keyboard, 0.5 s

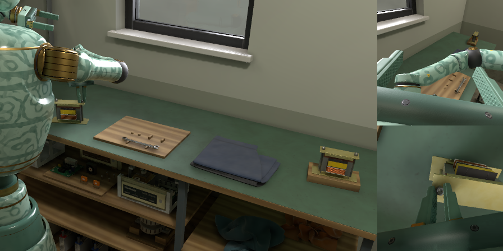R -438 705 1747, 2 100 0, -91 2 -41, 12. L -515 343 1649, 98 18 13, 11 15 -98, 110. Base. Camera 815, 3 42 91, 100 -7 0

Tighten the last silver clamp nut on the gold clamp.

R> z15
